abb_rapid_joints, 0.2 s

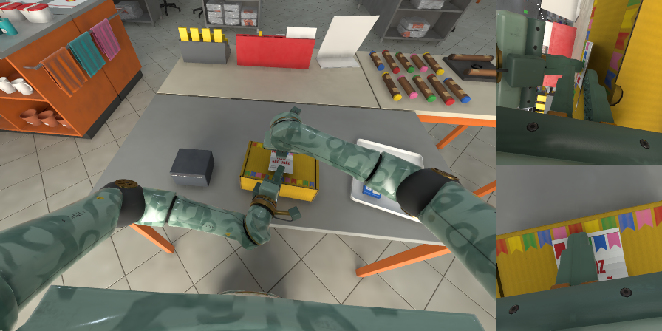R joints 61 17 -74 83 57 -96 -80, 575 -83 97, 50 -7 -86, -13 -99 1, 0. L joints 54 10 -108 89 -19 -85 46, 474 -75 106, 92 -37 -11, -11 1 -99, 12. Torso joints 377. Base. Camera 125 4 605, 59 3 -81, 6 -100 0
T_ROB_R: MoveAbsJ [60.9,17.3,-73.9,83.0,57.4,-95.7,-79.9], vmax, fine, tool0;
T_ROB_R: g_MoveTo 0.0;
T_ROB_L: MoveAbsJ [54.1,9.6,-107.9,89.4,-18.9,-85.0,45.5], vmax, fine, tool0;
T_ROB_L: g_MoveTo 12.1;
Set_torso [377.4];
Set_base [0.0,0.0,0.0];

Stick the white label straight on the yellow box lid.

T_ROB_R: MoveAbsJ [60.8,17.2,-74.0,82.4,57.3,-95.1,-80.3], vmax, fine, tool0;
T_ROB_R: g_MoveTo 1.2;
T_ROB_L: MoveAbsJ [52.6,10.5,-107.7,92.0,-19.3,-87.1,44.8], vmax, fine, tool0;
Set_base [-0.1,0.0,0.0];
